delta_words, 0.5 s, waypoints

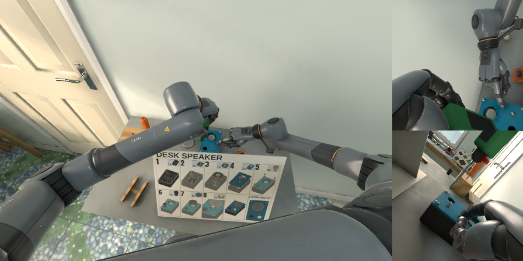R 163 695 414, -29 96 5, -94 -29 16, 0, tips 35 78 94, 30 110 120, 6 40 64, -13 37 60. L 27 478 378, -14 98 14, -76 -1 -65, 35, tips 11 -18 123, 26 -69 124, 6 -70 124, -14 -43 57. Base. Head -11 54. Camera 734, 0 81 58, 100 0 0

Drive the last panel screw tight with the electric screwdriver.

R right 4 down 10 near 2 tipright 2t500500501i499485505m500500500r500500500 L right 50 up 20 away 80 cw 15 close 15t509459486i498520494m500520492r500500500 B500500500 E500500
